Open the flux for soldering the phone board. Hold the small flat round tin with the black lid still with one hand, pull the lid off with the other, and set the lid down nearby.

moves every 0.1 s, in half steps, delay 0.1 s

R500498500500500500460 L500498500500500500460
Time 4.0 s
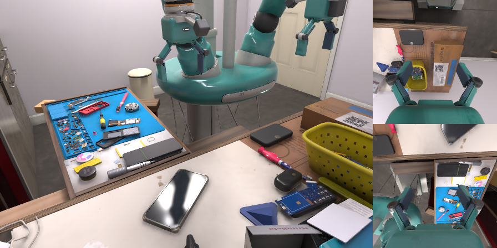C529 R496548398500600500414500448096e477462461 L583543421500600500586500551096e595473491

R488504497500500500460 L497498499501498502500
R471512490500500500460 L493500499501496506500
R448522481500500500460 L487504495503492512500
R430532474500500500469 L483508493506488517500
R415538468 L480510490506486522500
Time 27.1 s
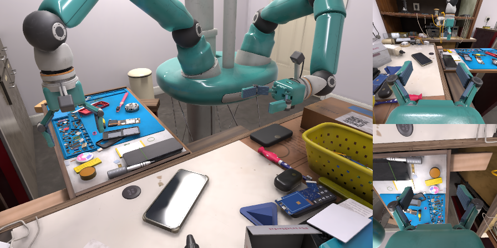C529 R435574373500600500414500449096e459490436 L541566398410500456456500590096e604510468

hold
hold
hold
hold
hold
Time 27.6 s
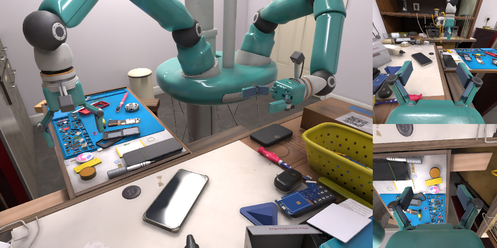C529 R435574373500600500414500449096e459490436 L541566398410500456456500590096e604510468

done
